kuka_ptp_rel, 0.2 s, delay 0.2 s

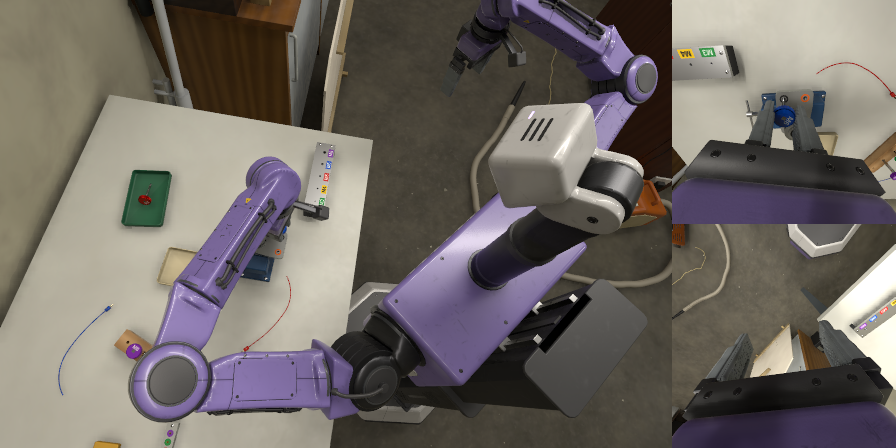R joints 155 77 58 118 -4 -146 101, 367 -336 269, 0 0 -100, 0 100 0, 94. L joints 128 52 63 126 -40 -97 122, 393 167 125, 0 0 -100, -44 90 0, 29. Torso joints 649. Base. Camera 110 334 949, 24 -30 -92, -66 -74 7

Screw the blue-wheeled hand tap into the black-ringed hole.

R: PTP_REL {A1 -0.03, A2 0.01, A3 0.01, A4 0.03, A5 -0.05, A6 0.05, A7 -0.02}
L: PTP_REL {A1 -4.17, A2 0.85, A3 4.28, A4 0.03, A5 -0.28, A6 -2.87, A7 -22.01}
L: GRIP(22.8)
